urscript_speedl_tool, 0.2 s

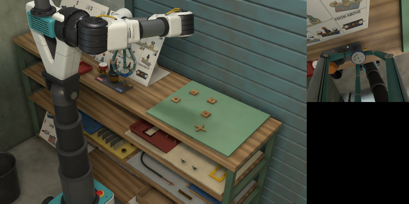R -140 1016 1659, 0 100 0, 3 0 -100, 44, tips 0 -27 199, 25 15 199, -25 14 199. Base. Camera 1971, 0 59 81, 100 -1 0

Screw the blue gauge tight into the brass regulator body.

speedl(in_tool([0.001, -0.001, 0.029, 0.01, -0.04, -0.02]), a=5)
rq_move(213)
set_thumb([0.000, 0.000, 0.000])
set_index([0.000, 0.000, 0.000])
set_middle([0.000, 0.000, 0.000])
set_base([0.000, 0.000, 0.00])
